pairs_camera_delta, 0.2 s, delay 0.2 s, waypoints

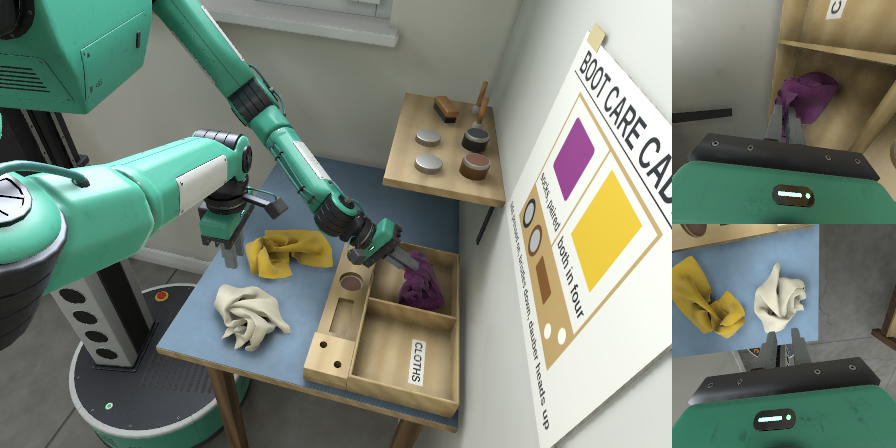R -182 57 710, -7 75 66, -19 64 -75, 22. L 167 94 880, 81 54 23, -54 55 64, 7. Base. Camera 731, 7 -74 -66

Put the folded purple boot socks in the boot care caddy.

R: position x=-1 y=-1 z=+0 rotation rx=-0.1 ry=+0.3 rz=+0.2 | L: position x=-21 y=+14 z=+19 rotation rx=+2.3 ry=-5.5 rz=+6.3 grip=-2 | base forward=+0 left=+0 turn_left=+0.0
